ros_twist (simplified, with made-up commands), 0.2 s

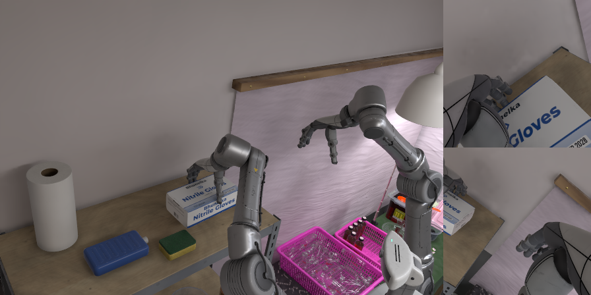R 426 23 273, 0 0 -100, 100 0 0, 104, tips 9 -10 133, 25 112 135, 7 113 135, -11 113 131. L 620 288 105, -1 -1 -100, -100 0 1, 104, tips 7 21 127, 25 -131 123, 8 -110 132, -11 -109 129. Camera -140 947 805, 65 -60 -47, -63 -77 11

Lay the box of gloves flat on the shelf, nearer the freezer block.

right_twist: {linear: {x: -0.002, y: -0.002, z: 0.001}, angular: {x: 0.00, y: 0.00, z: 0.00}}
right_gripper: {position: 0.104}
right_thumb: {thumb_x: 0.000, thumb_y: 0.000, thumb_z: 0.000}
right_index: {index_x: 0.000, index_y: 0.000, index_z: 0.000}
right_middle: {middle_x: 0.000, middle_y: 0.000, middle_z: 0.000}
right_ring: {ring_x: 0.000, ring_y: 0.000, ring_z: 0.000}
left_twist: {linear: {x: 0.131, y: 0.147, z: -0.037}, angular: {x: 0.00, y: 0.00, z: 0.00}}
left_gripper: {position: 0.104}
left_thumb: {thumb_x: 0.000, thumb_y: 0.000, thumb_z: 0.000}
left_index: {index_x: 0.000, index_y: 0.000, index_z: 0.000}
left_middle: {middle_x: 0.000, middle_y: 0.000, middle_z: 0.000}
left_ring: {ring_x: 0.000, ring_y: 0.000, ring_z: 0.000}
